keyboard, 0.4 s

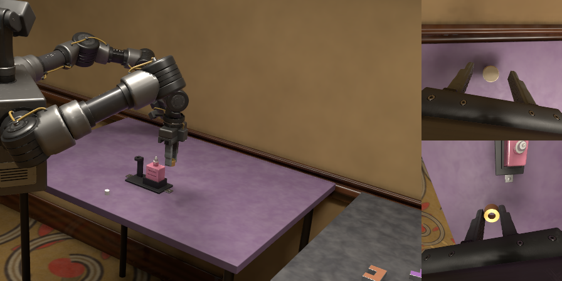R -62 763 1772, 0 100 0, 39 0 92, 27. L -105 819 2337, 34 89 31, 67 0 -74, 66. Base. Camera 908, 3 36 93, 100 -9 0

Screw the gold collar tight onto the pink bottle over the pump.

R> a32 w73 q19 x8
